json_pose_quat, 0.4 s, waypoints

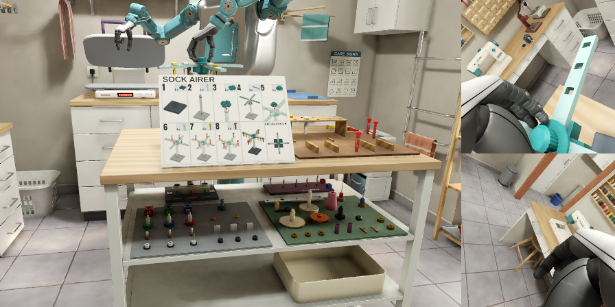R 377 -421 1235, 5 0 -100, 100 0 5, 27, tips 15 18 124, 15 76 125, 6 44 75. L 434 161 1194, 0 1 -100, -51 86 0, 40, tips 15 -21 124, 24 -73 125, 7 -79 125. Base. Camera 1550 1126 1208, -78 -57 -27, -59 80 2
{"right": {"position": [0.377, -0.421, 1.235], "rotation": [0.019, 0.705, 0.708, 0.019], "gripper": 0.027, "thumb": [0.015, 0.018, 0.124], "index": [0.015, 0.076, 0.125], "middle": [0.006, 0.044, 0.075]}, "left": {"position": [0.434, 0.161, 1.194], "rotation": [0.003, -0.263, 0.965, 0.003], "gripper": 0.040, "thumb": [0.015, -0.021, 0.124], "index": [0.024, -0.073, 0.125], "middle": [0.007, -0.079, 0.125]}, "base": [0.000, 0.000, 0.000]}

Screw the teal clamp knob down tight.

{"right": {"thumb": [0.015, 0.017, 0.124]}, "left": {"position": [0.434, 0.160, 1.194], "rotation": [0.002, -0.325, 0.946, -0.001], "gripper": 0.023, "thumb": [0.015, -0.024, 0.124], "index": [0.024, -0.068, 0.125], "middle": [0.007, -0.077, 0.124]}}
